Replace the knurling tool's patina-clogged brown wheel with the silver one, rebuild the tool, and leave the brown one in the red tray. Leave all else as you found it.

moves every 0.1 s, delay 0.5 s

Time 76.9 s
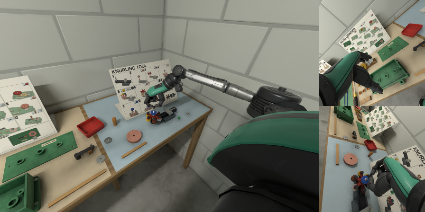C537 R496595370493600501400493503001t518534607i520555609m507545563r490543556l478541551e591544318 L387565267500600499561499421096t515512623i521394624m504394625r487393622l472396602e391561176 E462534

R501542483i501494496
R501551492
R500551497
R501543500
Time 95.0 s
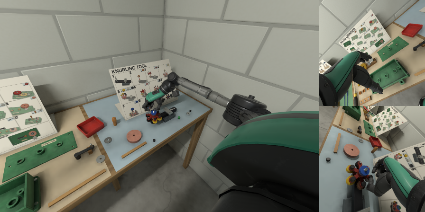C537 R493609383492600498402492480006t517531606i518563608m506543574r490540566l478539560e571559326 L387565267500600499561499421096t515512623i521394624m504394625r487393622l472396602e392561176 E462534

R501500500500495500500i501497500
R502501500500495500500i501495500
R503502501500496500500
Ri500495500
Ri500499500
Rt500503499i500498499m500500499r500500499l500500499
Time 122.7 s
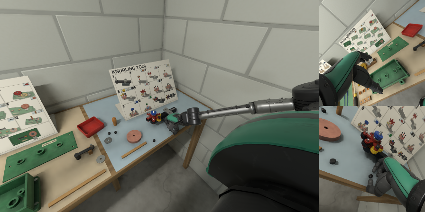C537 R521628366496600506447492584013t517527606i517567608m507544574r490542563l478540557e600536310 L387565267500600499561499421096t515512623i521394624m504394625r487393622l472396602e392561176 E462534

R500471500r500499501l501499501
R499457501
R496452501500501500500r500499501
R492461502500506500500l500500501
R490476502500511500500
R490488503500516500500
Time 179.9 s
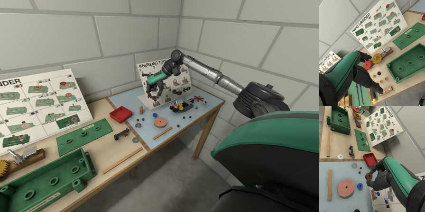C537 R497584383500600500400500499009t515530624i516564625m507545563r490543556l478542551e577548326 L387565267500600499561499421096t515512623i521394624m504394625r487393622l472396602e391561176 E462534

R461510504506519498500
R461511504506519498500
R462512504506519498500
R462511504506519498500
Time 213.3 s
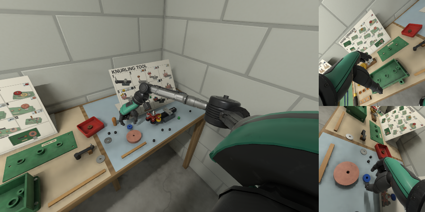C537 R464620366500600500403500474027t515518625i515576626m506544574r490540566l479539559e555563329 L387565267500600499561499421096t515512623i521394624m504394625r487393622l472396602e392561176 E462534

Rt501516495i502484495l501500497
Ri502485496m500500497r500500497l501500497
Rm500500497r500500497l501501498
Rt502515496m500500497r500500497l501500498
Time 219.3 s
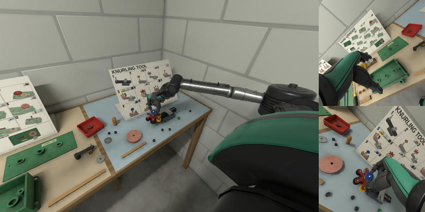C537 R497602375500600500433500574013t516527624i516566625m506545563r490543556l478542551e590545320 L387565267500600499561500421096t515512623i521394624m504394625r487393622l472396602e392561177 E462534

R500499501500505499500
R500497501
R501496501
hold
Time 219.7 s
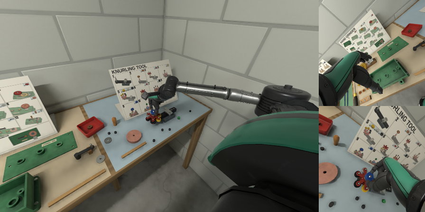C537 R497602375499600500455499589013t516527624i516565625m506545563r490543556l478542551e588546321 L387565267500600499561500421096t515512623i521394624m504394625r487393622l472396602e392561177 E462534

hold
hold
R500499501
R500501501t501513497i501490497
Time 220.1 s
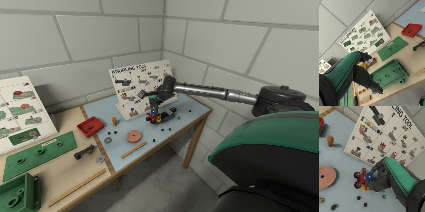C537 R497602374500600500459500591013t515527624i516565625m506545563r490543556l478542551e587547321 L387565267500600499561499421096t515512623i521394624m504394625r487393622l472396602e392561176 E462534

Rt500504499i500497499
Rt500499500i500501500
Rt500499500i500502500
Rt500499500i500502500
Rt500499500i500503500
Rt500495499i500506500m500499502r500499501l500499501
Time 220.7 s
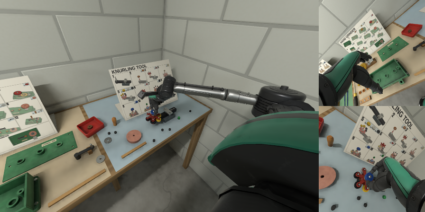C537 R497602375500600500459500591015t515526625i516566625m506545563r490543556l478542551e587547321 L387565267500600499561500421096t515512623i521394624m504394625r487393622l472396602e392561177 E462534

Rt500489499i500511500m500499505r500499502
Rt500485499i500515500m500498507r500498506l500499504
Rt500488500i500513500m500499507r500499504
Ri499508500m500500506r500499507l501499506
Rl501500503
Rr500499503l500500503
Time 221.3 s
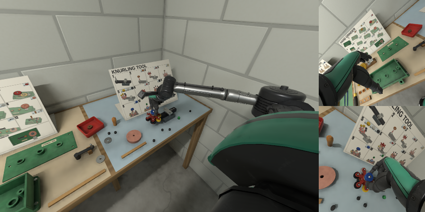C537 R497602375500600500459500591020t515522624i516570625m506545564r490543556l478541551e587547321 L387565267500600499561499421096t515512623i521394624m504394625r487393622l472396602e392561176 E462534

Rr500500502l500500502
Rr500500501
hold
Rl501499501
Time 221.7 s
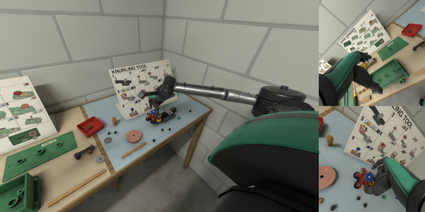C537 R497602375500600500459500591042t515507624i515586625m506543573r490541563l478540557e587547321 L387565267500600499561499421096t515512623i521394624m504394625r487393622l472396602e392561176 E462534

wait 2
R514500489
R525501478
R525500474
R514500477
R501500480
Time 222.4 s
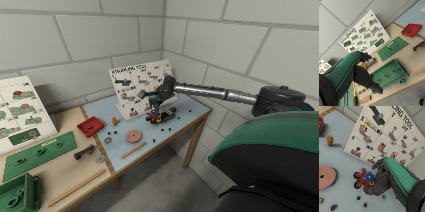C537 R497602375500600500459500591043t516507624i515586625m506544574r490540566l479539560e587547321 L387565267500600499561499421096t515512623i521394624m504394625r487393622l472396602e392561176 E462534

R490500483i501498500
R481500490
R477501497i503500501
R479501508i503505501
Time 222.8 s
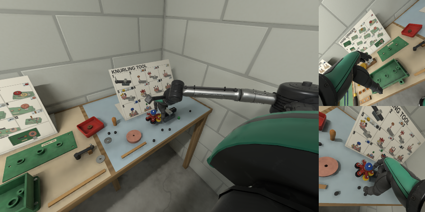C537 R505602366500600501459499591044t516507624i514588625m506544574r490540566l479539560e595540315 L387565267500600499561500421096t515512623i521394624m504394625r487393622l472396602e391561177 E462534

R487501518i502509500e487508510
R498501523i501512500
R510500522i499514499
R520500514i498512499
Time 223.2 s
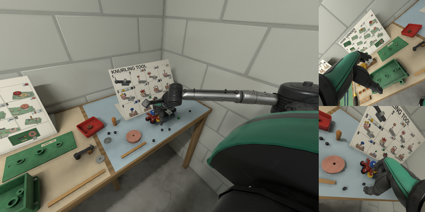C537 R500602361500600500459500591039t516507624i514579625m506544574r490540566l479539560e593543317 L387565267500600499561500421096t515512623i521394624m504394625r487393622l472396602e391561177 E462534

R524500504i497504499
R518499492i498500500
R510499484i498495500
R499500481i499494501
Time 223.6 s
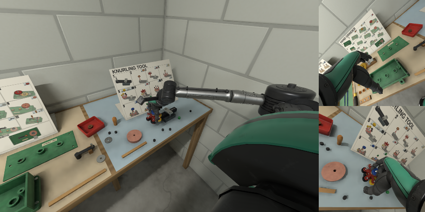C537 R497602367500600500458500591042t515507624i519585626m506544574r490540566l479539560e590544319 L387565267500600499561499421096t515512623i521394624m504394625r487393622l472396602e392561177 E462534

R490500483i500493501
R483500490i502495501
R476500496i504495501
R477501506i503502500
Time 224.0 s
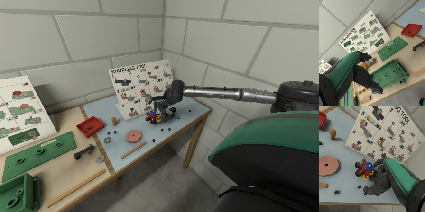C537 R505602367500600500459500591046t516507624i515593625m506544574r490540566l479539560e594541316 L387565267500600499561500421096t515512623i521394624m504394625r487393622l472396602e391561176 E462534

R485501516i502507500
R498501522i501511500
R510501522i500515500
R520500515i499514499
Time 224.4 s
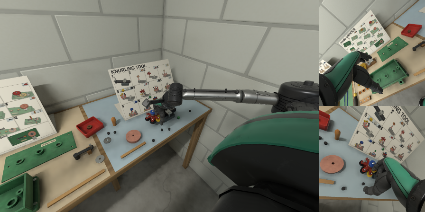C537 R500602362500600500460500591039t516507624i514578626m506544574r490540566l479539560e592542317 L387565267499600499561500421096t515512623i521394624m504394625r488393622l472396602e391561177 E462534

R525500506i498507499
R519500492i498500500
R511500484i497498500
R499500481i497496500
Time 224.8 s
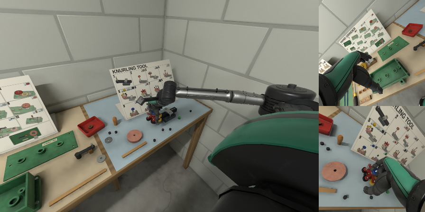C537 R498602367500600500458500591042t515507624i520586626m506544574r490540566l479539560e591544319 L387565267500600499561499421096t515512623i521394624m504394625r487393622l472396602e392561177 E462534

R490500483i499494501
R482500489i501493501
R476500496i503494501
R474500505
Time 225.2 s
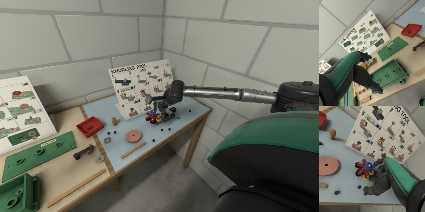C537 R505602366500600500459500591047t516507624i515594625m506544574r490540566l479539560e595540315 L387565267500600499561499421096t515512623i521394624m504394625r487393622l472396602e391561176 E462534

R483500517i502507500
R496501522i501512500
R510501522i500516500
R521501515i498515500
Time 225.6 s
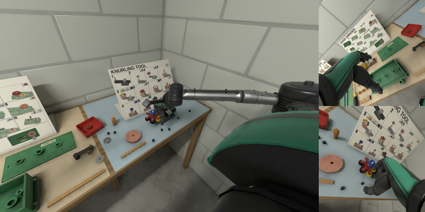C537 R502602362500600501461500592041t515507624i513582625m506544574r490540566l479539560e594540316 L387565267499600499561500421096t515512623i521394624m504394625r488393622l472396602e391561176 E462534

R526500506i498508499
R520499492i498501500
R510499484i498497500
R499499482i499494500
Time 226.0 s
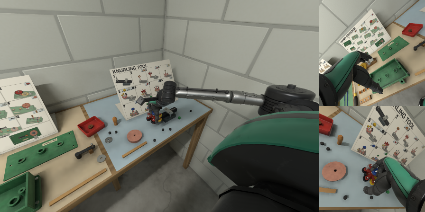C537 R498602367500600500458500591042t515507624i519585626m506544574r490540566l479539560e591545319 L387565267500600499561499421096t515512623i521394624m504394625r487393622l472396602e392561177 E462534

R490500483i500493501
R482500490i502493501
R476500496i504495501
R478500507
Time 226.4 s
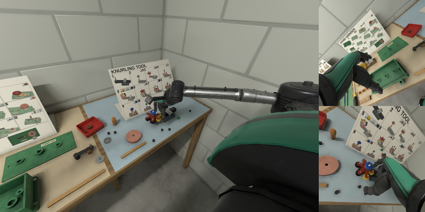C537 R505602367500600500459500591047t516507624i515593625m506544574r490540566l479539560e594541316 L387565267500600499561500421096t515512623i521394624m504394625r488393622l472396602e391561176 E462534

R486501517i502507500
R498501522i501510500
R510501522i499514500
R520500515i499513500
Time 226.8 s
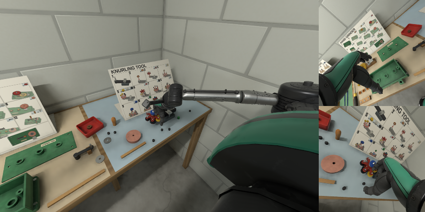C537 R500602361500600500459500591039t516507624i514579625m506544574r490540566l479539560e592542317 L387565267500600499561500421096t515512623i521394624m504394625r488393622l472396602e391561177 E462534

R526500506i496507499
R520500493i497500500
R511500484i497497500
R499499481i499496500
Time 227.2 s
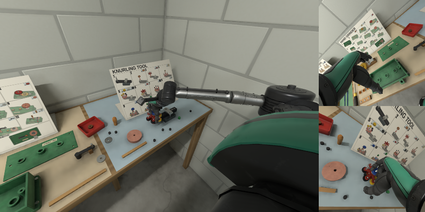C537 R498602367499600500457500591042t515507624i519585626m506544574r490540566l479539560e591545319 L387565267500600499561499421096t515512623i521394624m504394625r487393622l472396602e392561177 E462534

R490499483i500494500
R482500490i501494500
R476500496i503495501
R476501506i503502501
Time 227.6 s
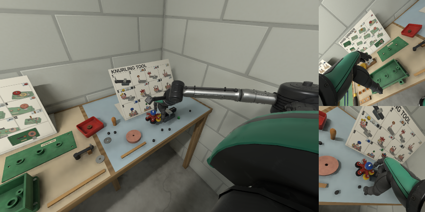C537 R505603367500600500459500591046t516507624i515593625m506544574r490540566l479539560e594541316 L387565267500600499561499421096t515512623i521394624m504394625r487393622l472396602e391561176 E462534

R485501517i503507501e487508510
R498501522i501511500
R509500522i500514500
R512500516i499513499
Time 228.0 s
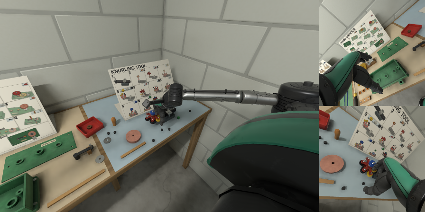C537 R500602361500600500460500591040t516507624i513579625m506544574r490540566l479539560e592543317 L387565267499600499561500421096t515512623i521394624m504394625r487393622l472396602e391561177 E462534

hold
Ri498501500
Ri498496500
Ri498495500
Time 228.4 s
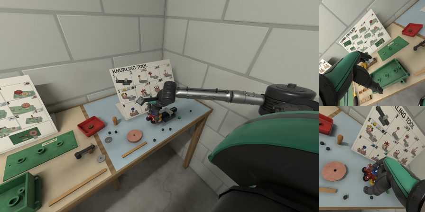C537 R498602367500600500458500591043t515507624i519586626m506544574r490540566l479539560e591544319 L387565267500600499561499421096t515512623i521394624m504394625r487393622l472396602e392561177 E462534

Ri499495500
R499500500i500495500
Ri500495501
R499500499i500495501
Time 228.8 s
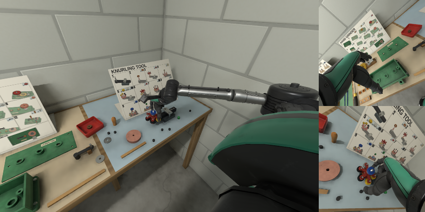C537 R499602369500600500459500591046t516507624i516591625m506544574r490540566l479539560e590544319 L387565267500600499561500421096t515512623i521394624m504394625r487393622l472396602e391561177 E462534

Ri501495501
Ri501494500
hold
R505500498i501494500
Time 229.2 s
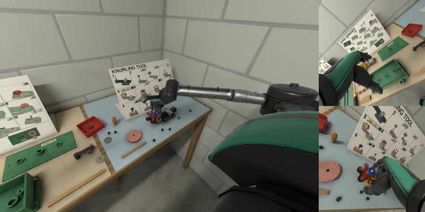C537 R499603369500600500459500591044t516507624i515589625m506544574r490540566l479539560e590544319 L387565267500600499561499421096t515512623i521394624m504394625r487393622l472396602e391561176 E462534

R513500497
R518500493i501493500
R515500486
R507500481i501492500
R495500479i501492501
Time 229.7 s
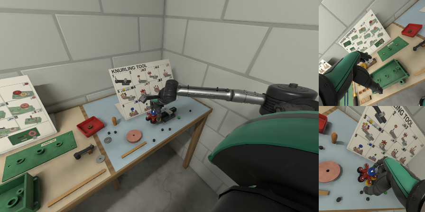C537 R499603369500600500459500591044t516507624i514588625m506544574r490540566l479539560e590544319 L387565267500600499561499421096t515512623i521394624m504394625r487393622l472396602e392561176 E462534

R485500483
R479500492i502498501
R480500504i501502500
R486500513i500506500
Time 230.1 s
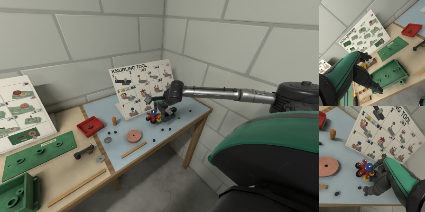C537 R505603366500600500459500591043t515507624i514587625m506544574r490540566l479539560e595540315 L387565267500600499561499421096t515512623i521394624m504394625r487393622l472396602e391561176 E462534

R495500518i499508499
R506499520i499512499
R508500523i498512499
R503500527i497510499
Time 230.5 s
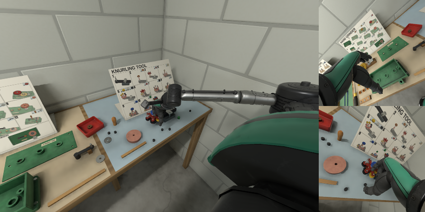C537 R500603361500600500459500591039t515507624i515579626m506544574r490540566l479539560e593542317 L387565267500600499561500421096t515512623i521394624m504394625r487393622l472396602e391561177 E462534

R496501521500498500500i497502500
R495500511500494500500i499498500
R498499503501489500500i500496501
R500498500501485501500
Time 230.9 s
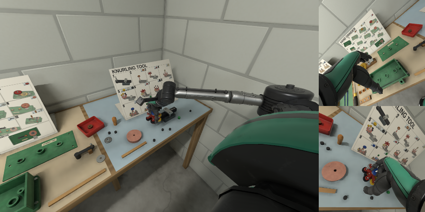C537 R497603366499600500458500591040t515507624i518582625m506544574r490540566l479539560e590545320 L387565267500600499561499421096t515512623i521394624m504394625r487393622l472396602e392561177 E462534

R501499499500482501500
R501500499499481500500i500499500
R501501500500481500500t499505501i500496500
R500500500500481500500
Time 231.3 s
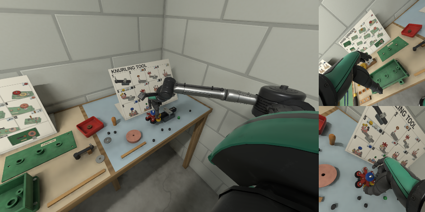C537 R496603374500600500453500588044t516507624i515589625m506544574r490540566l479539560e587546320 L387565267500600499561499421096t515512623i521394624m504394625r487393622l472396602e391561176 E462534

R500499500500481500500t500505500i500496500
R499499500500481501500i500496500
R500499500500482501500t500502500i500495500
R500500500500482500500t500503500i500495500
